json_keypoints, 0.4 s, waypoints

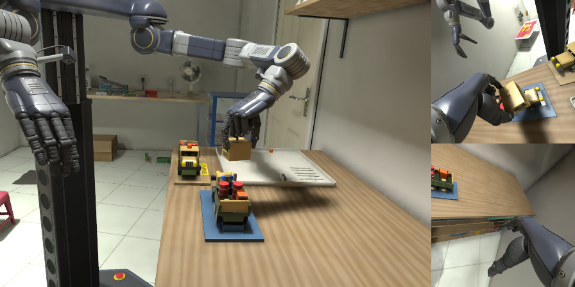R 400 -287 203, 0 0 -100, 100 0 0, 96, tips 15 -12 123, 21 106 124, 4 106 125, -13 107 122, -28 104 102. L 525 117 179, 0 0 -100, 53 85 0, 35, tips 15 -12 124, 15 -81 125, 6 -45 62, -10 -43 56, -22 -41 51. Base. Camera 928 -538 387, -57 78 -27, 80 60 6
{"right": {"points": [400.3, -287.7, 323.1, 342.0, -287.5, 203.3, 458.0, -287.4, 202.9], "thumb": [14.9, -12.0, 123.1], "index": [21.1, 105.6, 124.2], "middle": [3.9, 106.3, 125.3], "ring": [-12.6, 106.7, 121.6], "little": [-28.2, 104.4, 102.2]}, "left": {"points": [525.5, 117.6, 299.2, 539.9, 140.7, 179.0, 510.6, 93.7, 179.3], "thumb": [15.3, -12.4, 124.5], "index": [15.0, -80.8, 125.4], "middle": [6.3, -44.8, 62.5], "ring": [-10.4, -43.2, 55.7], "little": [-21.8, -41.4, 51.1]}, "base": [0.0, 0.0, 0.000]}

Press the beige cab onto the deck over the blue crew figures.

{"right": {"points": [400.4, -287.8, 323.1, 342.0, -287.5, 203.3, 458.0, -287.4, 202.9]}, "left": {"points": [518.2, 84.0, 281.2, 532.9, 97.8, 161.1, 502.6, 70.1, 161.2], "thumb": [17.8, -44.0, 117.7], "index": [18.5, -48.0, 117.4], "middle": [6.3, -45.0, 63.3], "ring": [-10.2, -42.7, 55.6], "little": [-21.3, -41.2, 51.7]}, "base": [0.1, -0.1, 0.000]}
